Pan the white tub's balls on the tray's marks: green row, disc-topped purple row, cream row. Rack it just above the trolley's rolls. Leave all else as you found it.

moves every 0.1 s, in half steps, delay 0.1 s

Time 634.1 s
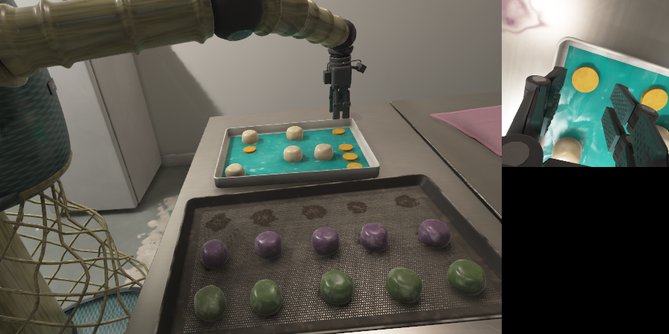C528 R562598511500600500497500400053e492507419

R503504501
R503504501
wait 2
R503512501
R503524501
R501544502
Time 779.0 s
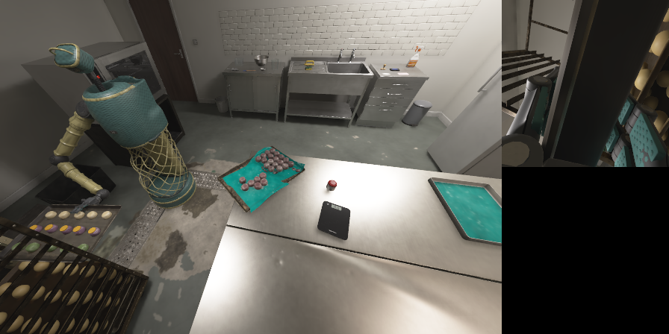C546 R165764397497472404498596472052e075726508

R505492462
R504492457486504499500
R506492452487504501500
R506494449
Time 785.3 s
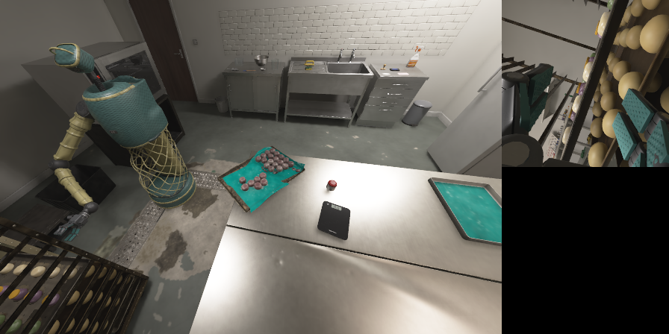C546 R165768361492490401498600490080e088725492

hold
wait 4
R500502500
hold
hold
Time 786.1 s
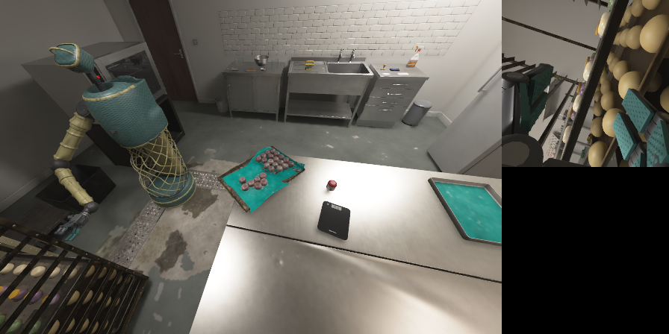C546 R165768361492490401498599490080e088725492

hold
hold
hold
hold
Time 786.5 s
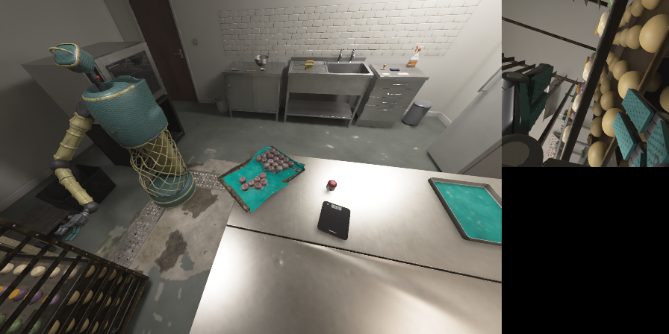C546 R165768361492490401498599490080e088725492

hold
hold
hold
hold
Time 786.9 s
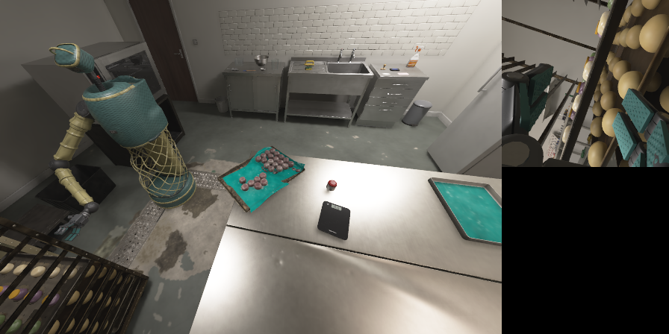C546 R165768361492490401498599490080e088725492

done
